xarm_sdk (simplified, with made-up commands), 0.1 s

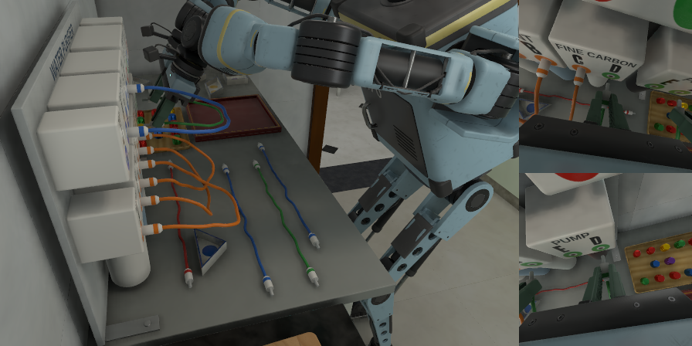R 653 -175 1009, 55 0 -84, -1 -100 0, 13. L 655 -33 1009, 55 0 -83, 1 -100 0, 13. Base. Camera 656 799 1409, -23 -80 -56, -96 27 1
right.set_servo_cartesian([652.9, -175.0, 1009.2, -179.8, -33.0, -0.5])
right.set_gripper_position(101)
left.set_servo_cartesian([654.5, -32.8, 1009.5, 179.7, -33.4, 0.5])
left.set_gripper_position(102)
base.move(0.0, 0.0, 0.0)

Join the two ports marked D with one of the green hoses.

right.set_servo_cartesian([654.8, -175.0, 1008.9, -179.8, -33.1, -0.6])
right.set_gripper_position(1)
left.set_servo_cartesian([655.8, -33.1, 1009.0, 179.7, -33.4, 0.6])
left.set_gripper_position(1)
base.move(0.0, 0.1, 0.0)
